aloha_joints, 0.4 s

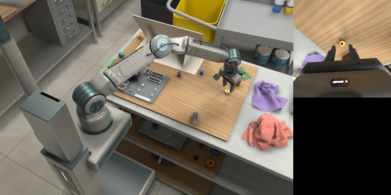R joints 22 72 -50 55 56 65 142, 593 -474 61, 12 -7 -99, 47 88 0, 42. Torso joints 524. Base. Camera -473 -606 1180, 55 33 -77, 48 -88 -3
[0.389, 1.252, -0.877, 0.961, 0.971, 1.134, 2.481, 0.38, 0.524, 0.000, 0.000, 0.000]

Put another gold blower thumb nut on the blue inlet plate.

[0.387, 1.256, -0.873, 0.966, 0.975, 1.120, 2.478, 0.38, 0.524, 0.000, 0.000, 0.000]
